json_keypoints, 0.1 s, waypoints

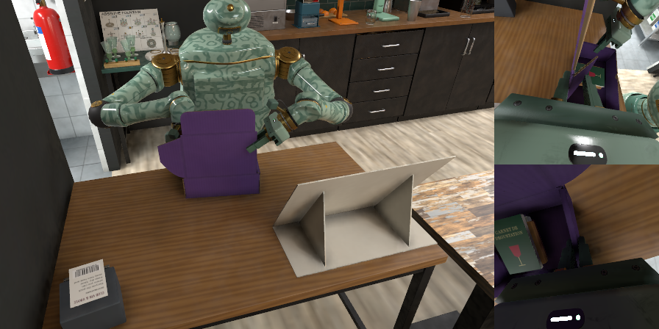R 484 -186 70, 28 -2 -96, -5 -100 0, 9. L 569 23 183, -2 -82 -57, -100 4 -2, 25. Base. Camera 1506 -112 739, -83 11 -55, 14 99 -1
{"right": {"points": [450.4, -184.4, 185.4, 484.2, -171.9, 70.0, 482.8, -201.1, 70.1]}, "left": {"points": [570.7, 122.0, 251.1, 546.1, 24.2, 182.2, 591.1, 22.6, 183.2]}, "base": [0.0, 0.0, 0.000]}

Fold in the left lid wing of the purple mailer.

{"right": {"points": [450.9, -185.5, 178.2, 483.5, -174.1, 62.5, 482.1, -200.7, 62.5]}, "left": {"points": [582.2, 115.2, 250.5, 567.7, 17.3, 181.9, 587.7, 16.1, 182.3]}, "base": [-0.1, -0.4, 0.001]}
